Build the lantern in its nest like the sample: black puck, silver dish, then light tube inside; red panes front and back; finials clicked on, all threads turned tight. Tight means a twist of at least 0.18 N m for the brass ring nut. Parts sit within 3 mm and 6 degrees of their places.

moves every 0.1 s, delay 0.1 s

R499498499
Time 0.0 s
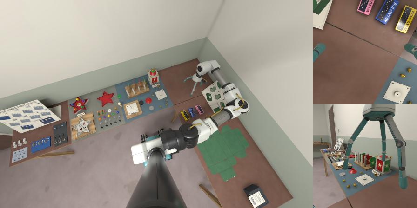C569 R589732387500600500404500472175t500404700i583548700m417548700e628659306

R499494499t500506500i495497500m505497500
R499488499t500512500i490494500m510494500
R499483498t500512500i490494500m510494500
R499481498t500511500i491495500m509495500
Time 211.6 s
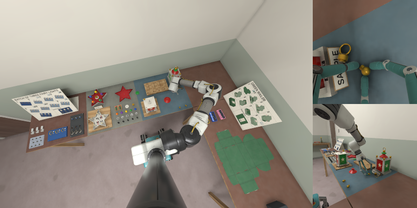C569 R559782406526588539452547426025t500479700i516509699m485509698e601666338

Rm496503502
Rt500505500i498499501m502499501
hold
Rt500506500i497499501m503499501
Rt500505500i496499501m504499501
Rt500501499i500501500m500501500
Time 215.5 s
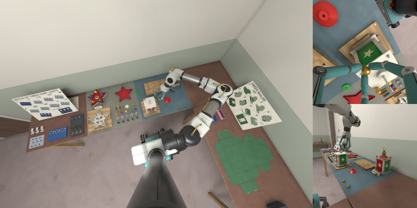C569 R502733359462592487429462440016t500487699i513507699m487507699e610657331

R448477457480505516500i493498498
R449487457480505515500
R457509463482504513500
R467530471486503510500
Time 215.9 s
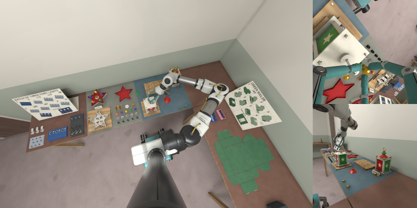C569 R484725344445578470435438456016t500487699i513507699m487507699e606660334

R481539482492502507500
R490536491496501504500
R496523496
hold
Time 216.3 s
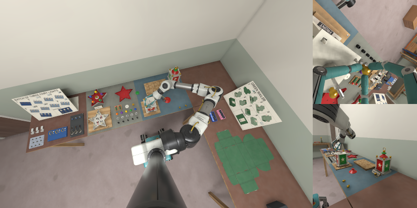C569 R477737338439570464439429464016t500487699i513507699m487507699e603669335

hold
Rm508499497
hold
R500499499
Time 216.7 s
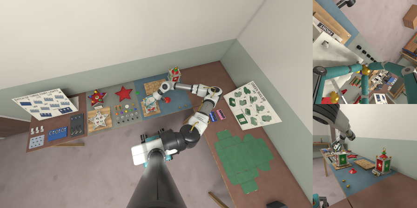C569 R476738337439570464440429464016t500487699i513507699m488507699e603671335

Rm507498498
hold
hold
R500500499
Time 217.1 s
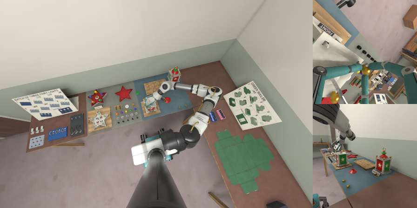C569 R477738338439570464440429464016t500487699i513507699m487507699e603671335

hold
hold
R499499499
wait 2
R498499499501500499500
R497499498503500497500i492499498
R496499498504500496500
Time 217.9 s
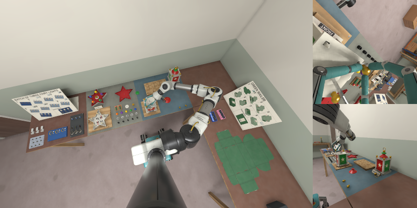C569 R477739338439570464439429464016t500487699i513507699m487507699e603671335

R496499498505500496500
R497501498504500496500i493497498
R498503498
R499504499
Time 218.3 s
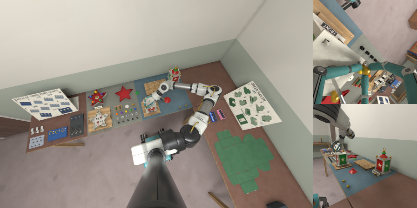C569 R476739338442575467436433461016t500487699i513508699m487507699e602669336

R499505499
R499504499
hold
hold
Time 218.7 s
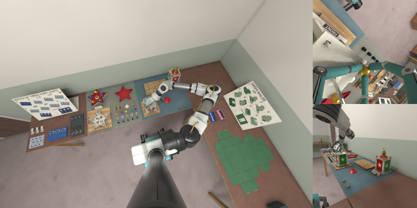C569 R476741338443576468435435461016t500487699i513508699m487507699e601669337

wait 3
R499499498
hold
Ri492498497
hold
hold
